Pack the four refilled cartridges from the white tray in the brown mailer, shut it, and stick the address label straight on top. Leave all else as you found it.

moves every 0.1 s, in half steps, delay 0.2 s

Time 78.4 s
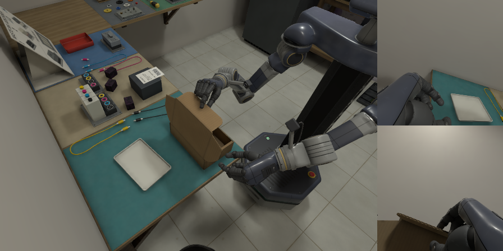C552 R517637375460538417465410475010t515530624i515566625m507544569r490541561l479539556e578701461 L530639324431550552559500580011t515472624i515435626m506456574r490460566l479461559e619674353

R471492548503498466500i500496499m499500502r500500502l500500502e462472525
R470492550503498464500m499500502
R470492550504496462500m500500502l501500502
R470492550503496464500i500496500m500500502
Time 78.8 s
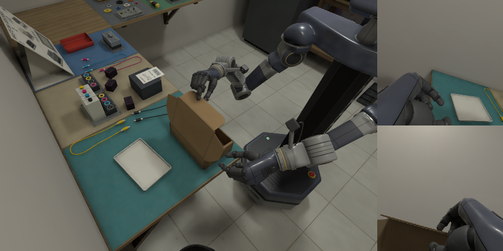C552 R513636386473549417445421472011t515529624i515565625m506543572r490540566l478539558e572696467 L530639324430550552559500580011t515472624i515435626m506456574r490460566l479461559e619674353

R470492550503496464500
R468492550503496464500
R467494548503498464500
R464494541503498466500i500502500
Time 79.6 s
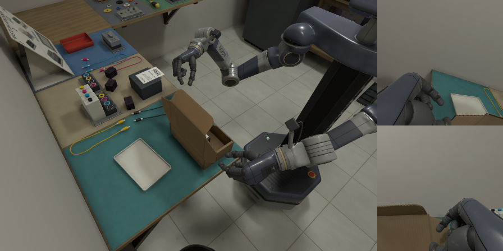C552 R499634405505558419415460466010t515528624i515563625m506543574r490540566l479539560e558681474 L530639324431550552559500580011t515472624i515435626m506456574r490460566l479461559e619674353

R433510502501498466500
R436510499501500468500
R444510486500500472500
R456510471501500480500
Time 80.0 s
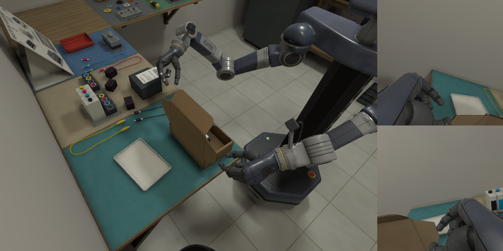C552 R485636407523555419408485464011t515528624i516565625m506543574r490540566l479539560e551669472 L530639324430550552559500580011t515472624i515435626m506456574r490460566l479461559e619674353

R471508465501502490500
R487506468500502498500
R497504479e497494493
hold
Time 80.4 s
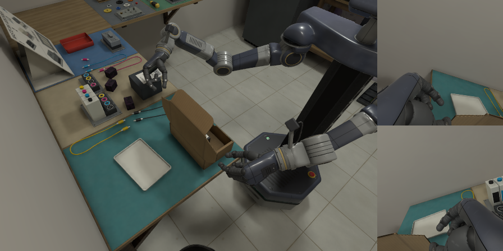C552 R475639402532550420407500463011t515528624i516565625m506543574r490540566l479539560e546658467 L530639324431550552559500580011t515472624i515435626m506456574r490460566l479461559e619674353

hold
hold
hold
hold
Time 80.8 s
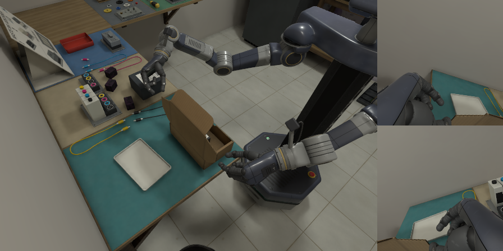C552 R474639399531550419407500464011t515528624i516565625m506543574r490540566l479539560e546658466 L530639324431550552559500580011t515472624i515435626m506456574r490460566l479461559e619674353

hold
R506496499
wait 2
R502498500
hold
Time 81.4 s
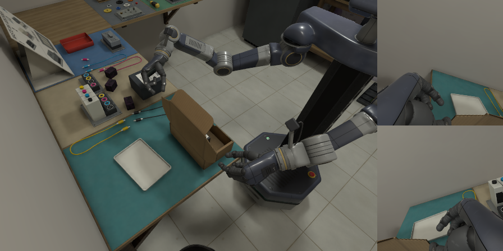C552 R474639399531550419407500464011t515528624i516565625m506543574r490540566l479539560e546658466 L530639324431550552559500580011t515472624i515435626m506456574r490460566l479461559e619674353

R507502493i500501500 L499504508t500498500i500504499
R517508482t500505499i500497499m500500499r500500499l500500499 L491510519t501493499i501508498m500500499r500500499l500500499
R524516475t500502500i500499500m500500501r500499500l500501500 L484516526t500498500i500503500m500500501r500500501l501500500
R524518471t500502501i500498501m500500501 L481518532t500494499i500505499m500500499r500500499l500500499
R522516473500500498500t500500501l500500501 L481516530500502500500t500499500i499500500m500500501r500500501l500500501
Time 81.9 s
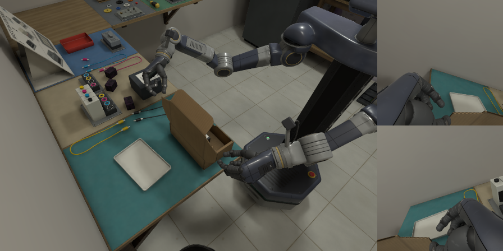C552 R476641397531550419407500464008t515531624i516564624m506543573r490540566l479539559e546660466 L528641327431550552559500580005t516468624i516440624m506456574r490460565l479461559e620675354

R522514477t500504499i500497499m500500499r500501499l500499500 L484514524t500501500i500497500
R516510484t500501500i500499500m500501500r500501500 L491510517
Rt500499500
L504498503500500502500
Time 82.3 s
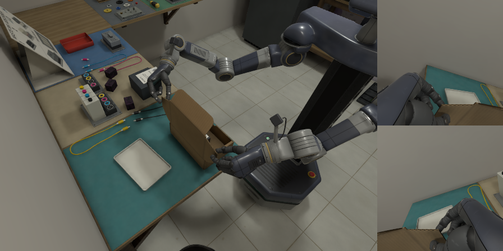C552 R480645391531550419407501464004t515533624i516562625m506543574r490540566l478539560e548665465 L524645333431550552560500580004t515467624i516439625m506456575r490460566l479461560e620677358

Rt500503500i500497500 Lt500497501i500502501
Rt500504500i500495500m500499500
Rt500504500i500495500 L502498498t500496500i500504500
Rt500504500i501495500 Lt499494500i500506500
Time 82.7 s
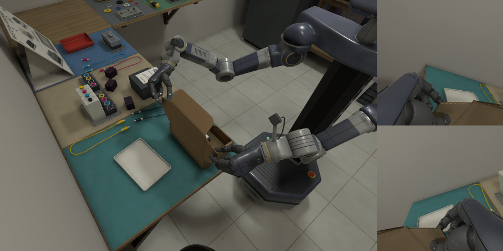C552 R481645391531550419407501464004t515533624i516561626m506544574r490540566l478539559e548666464 L524645333431550552560500580005t515467625i516438626m506456575r490460566l479461560e620677358

Rt500504500i501494500 Li500506500
Rt500504500i501494500 Lt500495500i501506500
Rt500504500 Lt501498499
Rt500501500i500498499 Lt501494498i501506498m500500498r500500499l500500499
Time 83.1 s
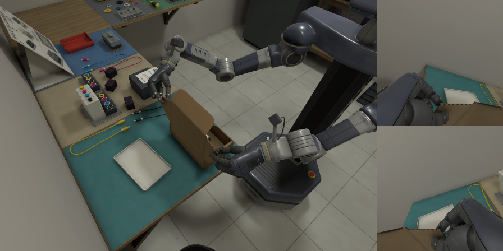C552 R481645391531550419407501464000t515538624i516555626m506543574r490540566l478539559e548666464 L524645333431550552560500580000t515461625i516445626m506456575r490460566l479461560e620677358

Rt500505498i501492497m500500499r500500499l501501500 Lt501489496i502511495m500500497r500500497l501500497
Rt501511495i502488495m500500497r500500497l501501498 Lt501485494i502513494m500500497
Rt502517494i503487495 Lm500500497r500500497l501500497
Rt502518493i502489495m500500497r500500497l501500497 Lt502486495i502513495m500500497r500500497
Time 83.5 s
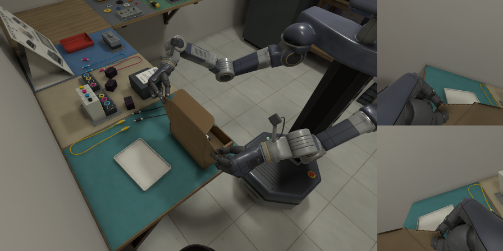C552 R481645391532550419407501464000t515537625i517551625m506543574r490541566l479539559e548666464 L524645333431550552560500580000t515460624i517447625m506456572r490460564l479461558e620677358

Rt501516494m500500497r500500497 Lm500500497r500500497l500500498
Rt501517494m500500497r500500497l500500498 Lm500500497r500500497l500500498
Rt502515495m500500497r500500497l500500498
Lm500500497r500499497l500499498
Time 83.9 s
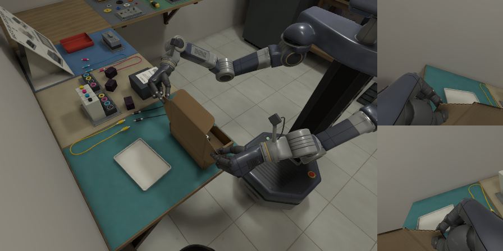C552 R481645391532550420407501464000t515539624i517551625m506543570r490540562l479539556e548666464 L524645333431550552560500580000t515459624i516447625m506456569r490460561l479461555e620677358

Ri502486495m500500497r500501497l500501498
L504496499m500500497l500499498
R500498502m500500497r500501498l500501498 Lr499499498
hold
Rm500501498r500501498l500501498 Lm500499498r500499499l500499499
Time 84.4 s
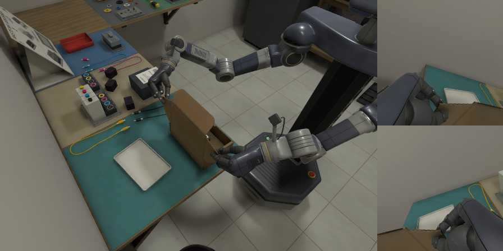C552 R481645391532550419407501464000t515539624i516552626m506543566r490541558l478540553e548666464 L524645333431550552560500580000t515459624i516447625m506456565r490459558l479460552e620677358

hold
Lr500498499
R506498503500506500500 L506498501500496500500
R511498506500512500500 L511498506500488500500
R517498509500518500500 L517498511500482500500
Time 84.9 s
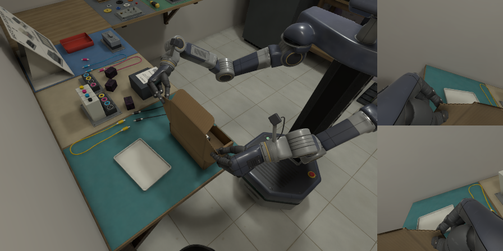C552 R480645391531550419407501464000t515539624i517552626m506544563r490542556l478542551e548666464 L524645333431550552560500580000t515460624i516447625m507455562r490457556l478458551e620677358

R523498509500524500500 L518498515500476500500
R525498508500528500500 L517498519500472500500
R527498506500530500500 L515498522500472500500
R528498502500528500500e519528511 L513498524500472500500
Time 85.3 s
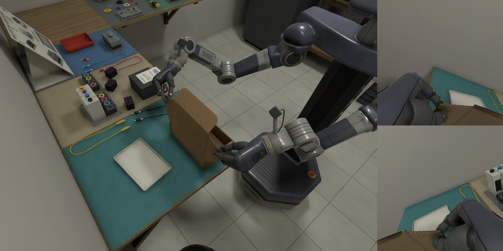C552 R483645392518550415402501479000t514539624i517552626m506544563r490542556l478542551e552672467 L526645335424550541547500588000t514459624i516447625m507455562r490457556l478458551e621680362

R529498498500528500500e517524509 L508500527500472500500
R531500495500528500500 L505500531500472500500
R532500489500528500500t505513495m500501500r499501500 L501498535500472500500t505489496i503515494
R533500483502526500500 L499500536500472500500
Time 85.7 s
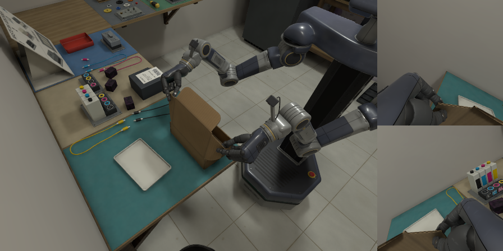C552 R487645394498550413400500502000t514540624i516553626m506544563r490542556l478542551e556678469 L529645338416550523526500596000t513457623i516445626m507455562r490457556l478458551e622683369

R533500481502526500500 L497500536500472500500
R533500483500526500500 L497500536500472500500
R533502483500526500500 L497500534500472500500
R533502481500526500500 L495504534500474500500t504491497
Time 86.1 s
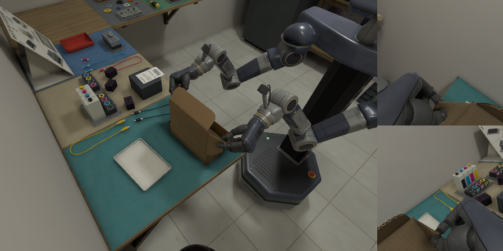C552 R492645393479550416403500524000t517540624i516553626m506545563r490543556l478542551e558682467 L529645344413550503504500600000t514457623i517444626m507455562r490457556l478458551e622683376

R533504479502526498500t500514495i503484494 L495506536500474500500
R535508483502520498500e499502480 L499508536500478500500
R536514487500514498500e506508489 L503512533500484500500
R535520495500506498500 L510518528500492498500
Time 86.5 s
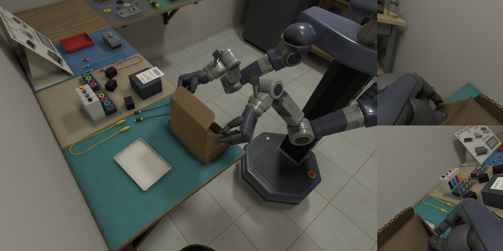C552 R497645391461550422411500545000t518539624i516555627m506545563r490543556l478542551e559684462 L528646349414550485483500599000t516458624i517445626m507455562r490457556l478458551e620680381

R535526499 L515524524500498498500
R532532501502496498500t498513495i502482493 L517530521
R530536502 L517534519t501487495i501515494
R526540502 L516538516
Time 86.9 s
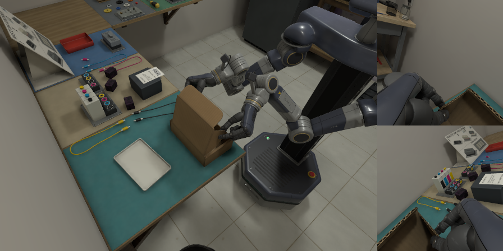C552 R502649393456548425414500551000t517539624i517556627m506545563r490543556l478542551e562687461 L531649354415549480477500597000t517459624i518446626m507455562r490457556l478458551e621681385

R522540501 L514540514
R518542501 L510542512
R516544498e532526513 L509544507
R512542498503492496500 L510542501501504496500
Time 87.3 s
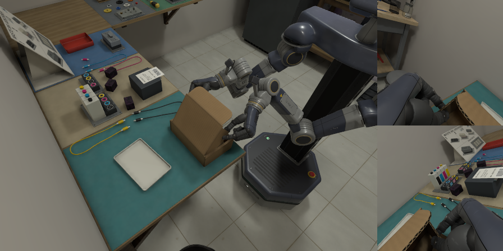C552 R507655396456548425414500550000t516539624i516555627m506545563r490543556l478542551e569694463 L535655358415549480477500597000t516460624i516446625m507455562r490457556l478458551e626686385

R504534503503490496500 L511536496502508498500
R501522504502490498500 L509524495502508498500
hold
R503506494 L503508496
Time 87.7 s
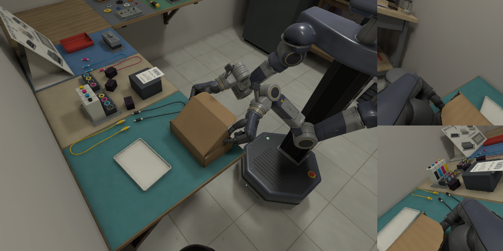C552 R508662398459549423412500548000t515539624i516554626m506545563r490543556l478542551e576699466 L538662358415549482479500598000t517461625i516447625m507455562r490457556l478458551e631692385

hold
hold
R502498498500500500500
hold
Lt499485495
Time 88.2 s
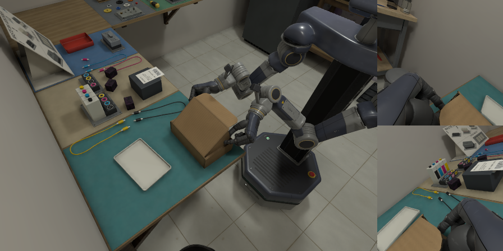C552 R508663398459549423412499547000t515539624i516554626m506545563r490543556l478542551e578700467 L538663358415549482480501598000t517462625i516447625m507455562r490457556l478458551e632693384

hold
R502498498500500500500
hold
hold
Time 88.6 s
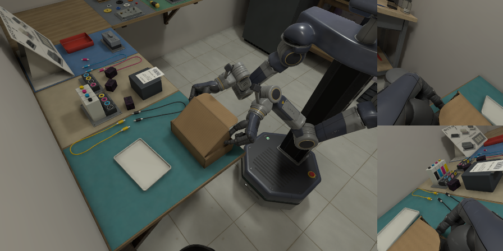C552 R508662399458548423412499548000t515539624i516554626m506545563r490543556l478542551e578700467 L538663358415549482480500598000t517462625i516447625m507455562r490457556l478458551e632693384

R502500498
hold
Rt501507498i501492497
Rt500501500i500499500
Rt500499500i500502500
Rt500497500i500502500
Rt500496499i500503499
Rt500495499i498511500m500499503r500499502l500499501
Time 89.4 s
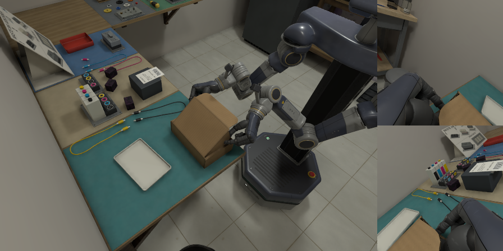C552 R508662399458548423412499548000t514537624i516556627m506545563r490543556l478542551e578700467 L538663358415549482480500598000t517462625i516447625m507455562r490457556l478458551e632693384

Rt500497500i498511499m500498506r501497503l501497503 Lt498484495
Rt501500501i500504499m500500505r500498506l501498505
R509500505502498498500t501495500i500504499m500501504r500499504
R523504511503496496500t501495500i500502500m500501503l500500502
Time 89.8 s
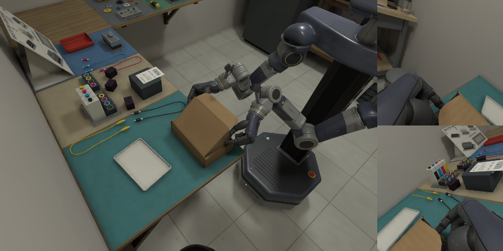C552 R508662398458548423412499547006t514532624i515563626m506544566r490541558l478540552e578700467 L538663358415549482480500598000t516462625i516447625m507455562r490457556l478458551e632693384

R535502521r500500502l500500502
R542498532500496500500m500500502r500500502
R534486541500490500500t500496500i500503500m500500502r500500502
R521472548500482500500r500500502l501500502
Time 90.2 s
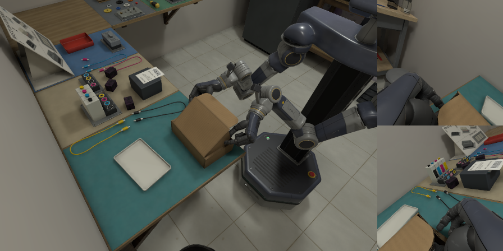C552 R512663401460550423411500546012t515528624i515566626m506545571r490540562l478539556e581701468 L538663358415549482480500598000t516461625i516447625m507455562r490457556l478458551e632693384

R510460552502474500500r500500502
R506450557502466500500m500499501r500500502e470470554
R505448549502462500500l500500501e465462556
R509450534505464505500e463460545
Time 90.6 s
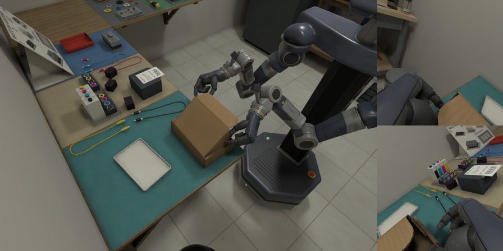C552 R517658411470550419406500534017t515524624i515569626m507545573r490540565l479539559e582701473 L538662358415549482480500598000t516461625i516447625m507455562r490457556l478458551e632693384

R513456506511466510500m500499501
R517464480516470513500
R519468464520472515500
R520472459522474515500
